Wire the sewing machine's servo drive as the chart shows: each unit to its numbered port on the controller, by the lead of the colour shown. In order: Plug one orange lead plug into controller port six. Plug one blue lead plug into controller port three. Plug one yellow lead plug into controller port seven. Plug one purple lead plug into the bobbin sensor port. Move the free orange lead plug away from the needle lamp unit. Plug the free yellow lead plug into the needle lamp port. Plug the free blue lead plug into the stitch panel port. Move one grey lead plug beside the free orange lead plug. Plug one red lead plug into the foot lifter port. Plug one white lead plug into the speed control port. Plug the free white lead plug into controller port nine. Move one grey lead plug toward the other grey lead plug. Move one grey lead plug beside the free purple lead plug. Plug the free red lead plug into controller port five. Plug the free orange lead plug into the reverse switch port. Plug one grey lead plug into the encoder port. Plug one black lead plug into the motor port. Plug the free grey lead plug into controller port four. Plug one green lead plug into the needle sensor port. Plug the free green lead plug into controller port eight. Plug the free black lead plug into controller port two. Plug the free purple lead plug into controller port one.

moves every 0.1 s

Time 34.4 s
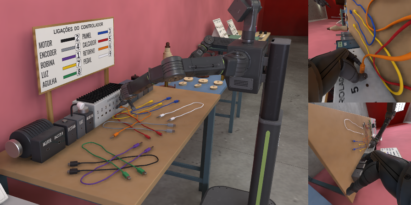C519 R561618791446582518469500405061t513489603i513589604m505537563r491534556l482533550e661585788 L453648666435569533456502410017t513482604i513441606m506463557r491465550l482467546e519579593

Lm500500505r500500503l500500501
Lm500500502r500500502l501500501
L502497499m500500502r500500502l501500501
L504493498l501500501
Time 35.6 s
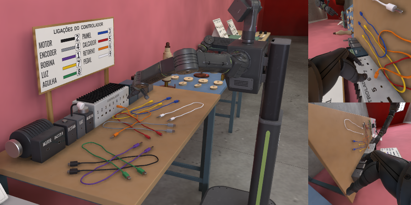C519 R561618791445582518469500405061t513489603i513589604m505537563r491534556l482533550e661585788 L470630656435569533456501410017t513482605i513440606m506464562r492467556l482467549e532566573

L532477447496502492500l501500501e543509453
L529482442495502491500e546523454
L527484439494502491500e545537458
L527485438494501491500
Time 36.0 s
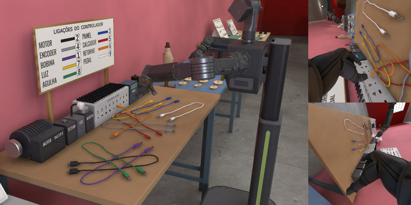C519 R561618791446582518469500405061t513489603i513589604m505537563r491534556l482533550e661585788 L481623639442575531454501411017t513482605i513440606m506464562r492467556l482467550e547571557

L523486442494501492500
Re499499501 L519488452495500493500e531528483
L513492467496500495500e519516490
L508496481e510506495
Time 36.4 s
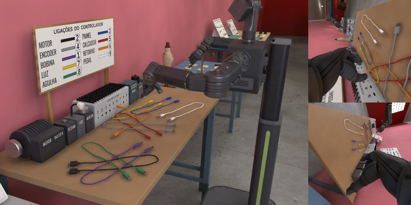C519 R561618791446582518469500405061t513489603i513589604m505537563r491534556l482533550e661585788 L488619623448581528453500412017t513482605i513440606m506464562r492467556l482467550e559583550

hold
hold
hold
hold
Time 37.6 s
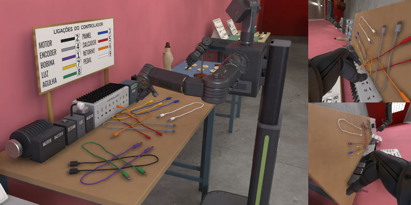C519 R555618777446582518469500405061t513489603i513589604m505537563r491534556l482533550e655585774 L483618607449582527453500412017t513482605i513440606m506464562r492467556l482467550e554583536

B500552500
B501557500
B501562499
B500566499
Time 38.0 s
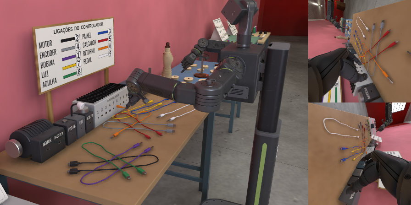C519 R544618752446582518469500405061t513489603i513589604m505537563r491534556l482533550e646585752 L472618582449582527453500412017t513482605i513440606m506464562r492467556l482467550e544583514

B500569499
B500570500
B500572500
B500573500
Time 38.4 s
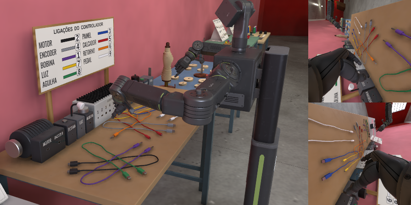C519 R533618724446582518469500405061t513489603i513589604m505537563r491534556l482533550e634585724 L460618554449582527453500412017t513482605i513440606m506464562r492467556l482467550e532583487

B501572499
B501571499
B500569500
B500566500
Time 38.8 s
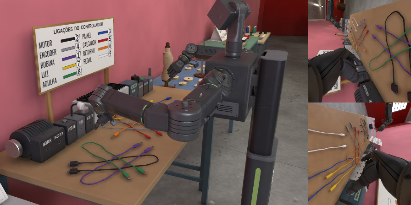C519 R520618696446582518469500405061t513489603i513589604m505537563r491534556l482533550e622585697 L447619526449582527453500412017t513482605i513440606m506464562r492467556l482467550e520583459

B500563499
B500559499
B500553500
B500547500
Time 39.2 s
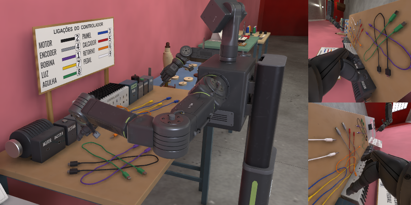C519 R511618674446582518468500405061t513489603i513589604m505537563r491534556l482533550e612585673 L438619504449582527453500412017t513482605i513440606m506464562r492467556l482467550e510583436

B500542500
B500535500
B500528500
B500520499
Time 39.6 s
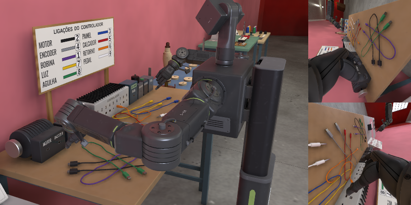C519 R506618661446582518468500405061t513489603i513589604m505537563r491534556l482533550e606585659 L432619491449582527453500412017t513482605i513440606m506464562r492467556l482467550e504583422

B501513499
hold
hold
hold
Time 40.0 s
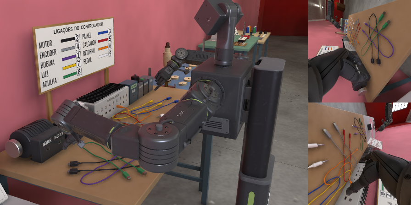C519 R505618659446582518468500405061t513489603i513589604m505537563r491534556l482533550e605585656 L431619490449582527453500412017t513482605i513440606m506464562r492467556l482467550e502583419

hold
hold
hold
hold
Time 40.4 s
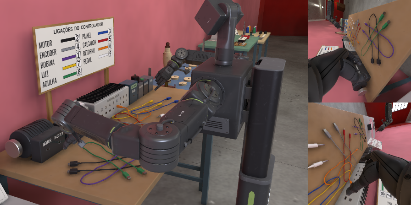C519 R505618660446582518468500405061t513489603i513589604m505537563r491534556l482533550e605585656 L431618490449582527453500412017t513482605i513440606m506464562r492467556l482467550e502583419

hold
hold
R502500503500503500500t500505501i500495501
R503502508500508501500t500511501i500490501
R505504514500514501500t500512501i500488501
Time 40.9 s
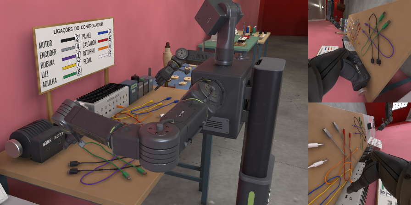C519 R505618661446582520465500406053t513494604i513583605m505537563r491534556l482533550e605586656 L431618490449582527453500412017t513482605i513440606m506464562r492467556l482467550e502583419

R506506519501519502500t500513500i500487500
R507507523501521502500t500512500i500487500
R507507525501523502500t500512500i500487500
R507507525501523502500t500505500i500495500
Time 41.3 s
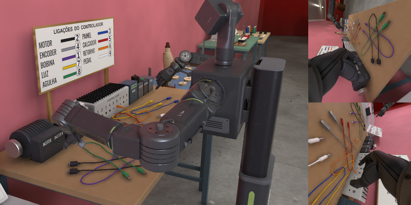C519 R507620668450581532445500416030t513510605i513567605m505537563r491534556l482533550e609591653 L431618490449582527453500412017t513482605i513440606m506464562r492467556l482467550e502583419

R506507524501524502500t500511499i500490499m500500499r500500499l501500499
R506507524502524502500t500499500i500498500m501500500r501500500l501500500
R506507525502524502500t500503500i500497500
R506507525502523502500t500504500i500496500e507501496
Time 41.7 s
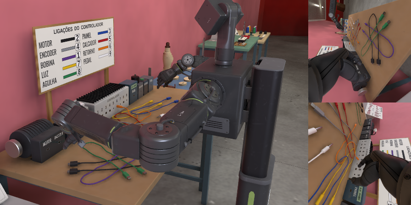C519 R509623677460580545425499434022t513514604i513561605m506537562r492534556l483533550e612594651 L431618490449582527453500412017t513482605i513440606m506464562r492467556l482467550e502583419

R506507525502523502500t501522495i502480494m500500498r499500498l500500499
R506507525502524501500t500502500i499500500m499500500r499500500l500499500
R506507525502524501500i499506501
R506507525502524501500r500500501l500500501
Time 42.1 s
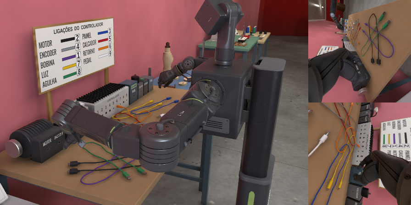C519 R511626686472578556410499456012t513522604i513556604m505537562r491534555l482532550e614594651 L431618490449582527453500412017t513482605i513440606m506464562r492467556l482467550e502583419

R506507525503524501500
R505507526503524501500
R505507526503524501500
R505507526503523501500
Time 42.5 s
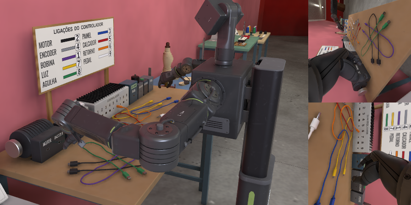C519 R513628695488577563402499482018t513518604i513561605m505537562r492534556l482533550e612593652 L431618490449582527453500412017t513482605i513440606m506464562r492467556l482467550e502583419

R505507526503523500500
R506507526503524500500
R506507526502524500500
R506507526502524500500
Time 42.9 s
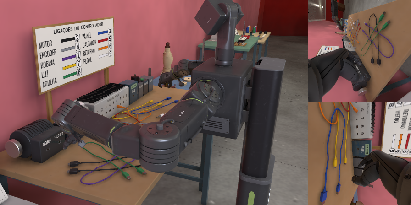C519 R515631703505575566400499509018t513518604i513561605m505537562r492534556l482533550e608590654 L431618490449582527453500412017t513482605i513440606m506464562r492467556l482467550e502583419

R505507527503524500500
R506507527503524500500
R506506528503524499500e463460514
R506508529503523499500
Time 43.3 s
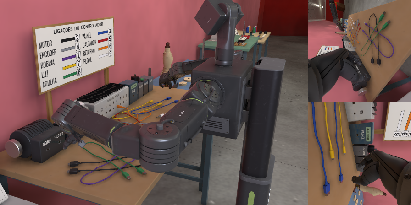C519 R517634713522573564406498535018t513518604i513561605m505537562r492534556l482533550e599579659 L431618490449582527453500412017t513482605i513440606m506464562r492467556l482467550e502583419

R506511530503523499500
R506521534502522499500
R508528538502521499500e435478505
R507529534502517499500e438486502
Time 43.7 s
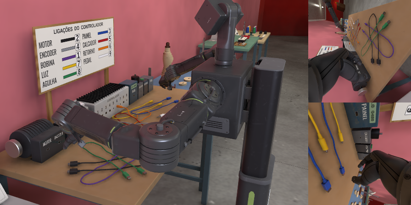C519 R520640724539572558418498557018t513518604i513561605m505537562r492534556l482533550e582570661 L431618490449582527453500412017t513482605i513440606m506464562r492467556l482467550e502583419

R505522527502512500500e449491499
R503514517501507500500e466497498
R503507509e478499499
R502503504500502500500e486499499
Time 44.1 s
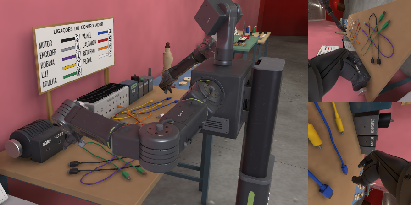C519 R521646731545571554425498566018t513518604i513561605m505537562r492534556l482533550e569567661 L431618490449582527453500412017t513482605i513440606m506464562r492467556l482467550e502583419

hold
hold
R501500500
hold
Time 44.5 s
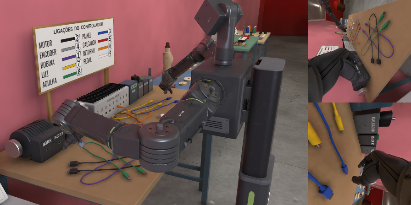C519 R521647731546571554426498567018t513518604i513561605m505537562r492534556l482533550e567567661 L431618490449582527453500412017t513482605i513440606m506464562r492467556l482467550e502583419

hold
hold
R501499500
R502499501
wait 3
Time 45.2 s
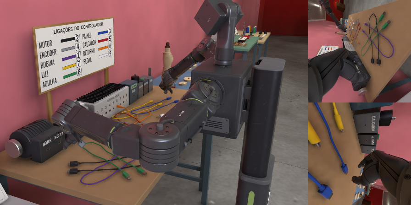C519 R522647732546571554426498567018t513518604i513561605m505537562r492534556l482533550e568567661 L431618490449582527453500412017t513482605i513440606m506464562r492467556l482467550e502583419

hold
R501489499
R501476499
R504457498
R507443496
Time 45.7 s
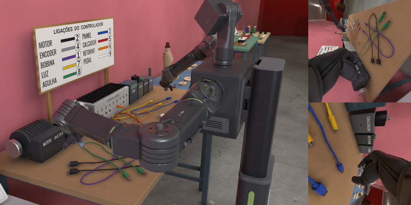C519 R522642732546571554426498567018t513518604i513561605m505537562r492534556l482533550e571564661 L431618490449582527453500412017t513482605i513440606m506464562r492467556l482467550e502583419

R511434495
R513433494
R513442494
R510455495
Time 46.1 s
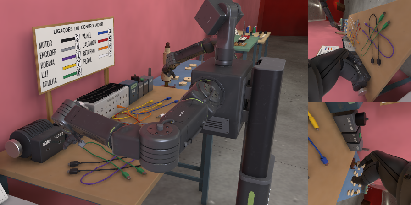C519 R525619730545571554425497566018t513518604i513561605m505537562r492534556l482533550e584558659 L431618490449582527453500412017t513482605i513440606m506464562r492467556l482467550e502583419

R507472497
hold
hold
hold
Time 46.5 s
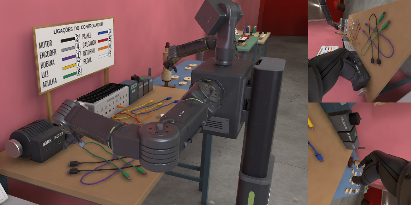C519 R527613730546571554425498567018t513518604i513561605m505537562r492534556l482533550e587556658 L431618490449582527453500412017t513482605i513440606m506464562r492467556l482467550e502583419

hold
hold
R503498500
R507497502501501500500e501497499
R513495504501502500500e506498498
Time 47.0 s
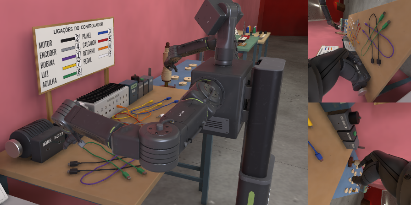C519 R528612730546571554426497567018t513518604i513561605m505537562r492534556l482533550e588556658 L431618490449582527453500412017t513482605i513440606m506464562r492467556l482467550e502583419

R521493507502504500500e510499498
R528491510502505501500e517502497
R534492511502507501500e520505497
R538494511501507501500e522508497
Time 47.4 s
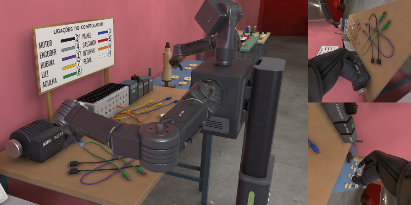C519 R535610733548570553429495570018t513518604i513561605m505537562r492534556l482533550e592556657 L431618490449582527453500412017t513482605i513440606m506464562r492467556l482467550e502583419

R540498510500508500500e523512497
R539502509499507501500e524516497
R536507506498507501500e522520498
R530512503498506501500e519524499
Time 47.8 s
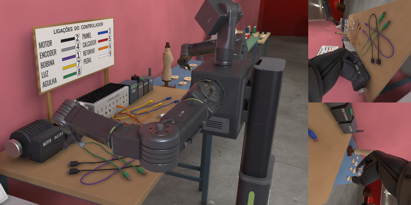C519 R549611737551572547436495577018t513518604i513561605m505537562r492534556l482533550e601561656 L431618490449582527453500412017t513482605i513440606m506464562r492467556l482467550e502583419

R522516500497504501500e516528500
R511519498497502501500e511530501
R500519496496500501500e506531502
R490518494497499500500e498530505
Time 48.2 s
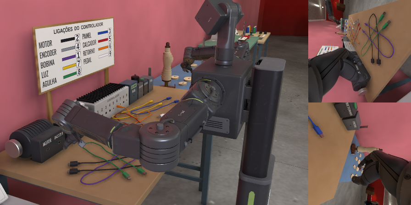C519 R553616736552574544438497578018t513518604i513561605m505537562r492534556l482533550e605570656 L431618490449582527453500412017t513482605i513440606m506464562r492467556l482467550e502583419

R480514493497497500500e494526505
R473508492498495500500e488522507
R468502492499494500500
R466497492501493499500
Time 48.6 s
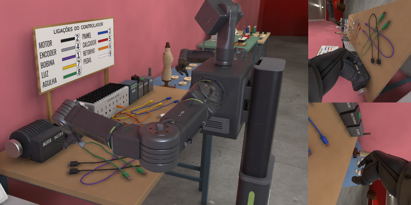C519 R544620734549575544434499575018t513518604i513561605m505537562r492534556l482533550e602578658 L431618490449582527453500412017t513482605i513440606m506464562r492467556l482467550e502583419

R466492493502493499500e483513506
R467488493503493499500e483510506
R470486494503494499500
R474485495503494499500
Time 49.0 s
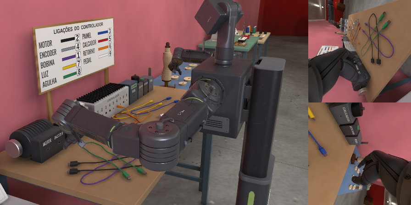C519 R534617732547573549429499570018t513518604i513561605m505537562r492534556l482533550e596581659 L431618490449582527453500412017t513482605i513440606m506464562r492467556l482467550e502582419

R479485496503495499500e488504504
R485487497503496499500
R491491498
hold
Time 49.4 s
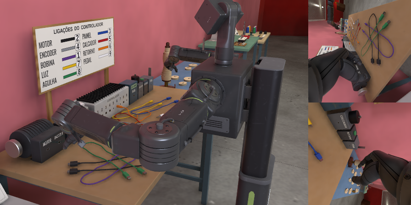C519 R528613731546571554425498567018t513518604i513561605m505537562r492534556l482533550e593583660 L431618490449582527453500412017t513482605i513440606m506464562r492467556l482467550e502583419

R499498499
hold
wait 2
R499510499
R496522500
